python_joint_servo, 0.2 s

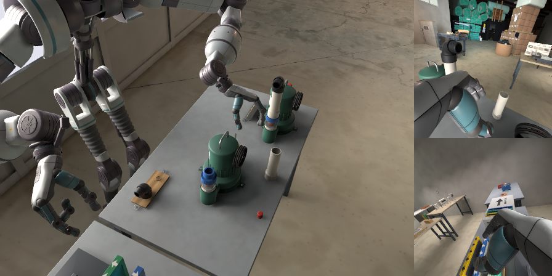R joints 21 66 3 127 22 -79 123, 663 -499 417, 74 21 -64, 26 -96 -1, 35, tips 21 20 153, 22 96 155, 9 55 93. L joints 78 62 -87 126 12 -78 146, 660 245 214, 50 -34 -80, -56 -83 0, 69, tips 21 -14 154, 33 -103 155, 9 -103 155. Torso joints 514. Base. Camera 1171 -657 1125, -45 55 -70, 77 64 1
right.servo_j([0.371, 1.144, 0.046, 2.225, 0.386, -1.384, 2.149])
right.gripper.move(0.035)
right.move_thumb(0.021, 0.020, 0.153)
right.move_index(0.022, 0.096, 0.155)
right.move_middle(0.009, 0.055, 0.093)
left.servo_j([1.356, 1.078, -1.524, 2.200, 0.212, -1.362, 2.545])
left.gripper.move(0.069)
left.move_thumb(0.021, -0.014, 0.154)
left.move_index(0.033, -0.103, 0.155)
left.move_middle(0.009, -0.103, 0.155)
torso.move(0.514)
base.move(0.000, 0.000, 0.000)

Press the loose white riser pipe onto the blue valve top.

right.servo_j([0.373, 1.144, 0.045, 2.225, 0.386, -1.385, 2.149])
right.move_thumb(0.022, 0.020, 0.153)
right.move_middle(0.009, 0.054, 0.093)
left.servo_j([1.316, 1.056, -1.498, 2.113, 0.115, -1.289, 2.642])
left.move_index(0.033, -0.102, 0.155)
left.move_middle(0.009, -0.102, 0.155)
